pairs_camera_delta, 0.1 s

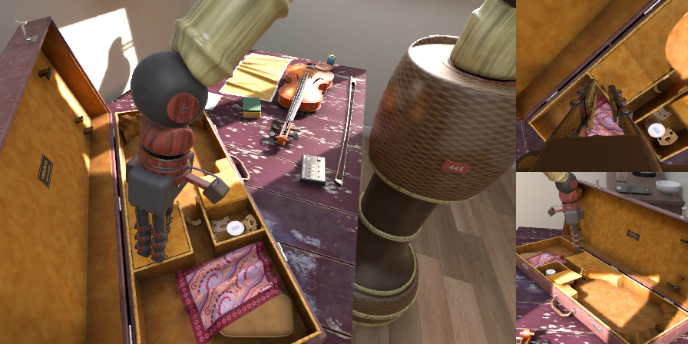R -173 121 469, -27 76 59, 23 -54 81, 22. Camera 525, 6 -73 -68

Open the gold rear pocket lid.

position x=-1 y=+2 z=+2 rotation rx=+0.0 ry=-0.1 rz=+0.0
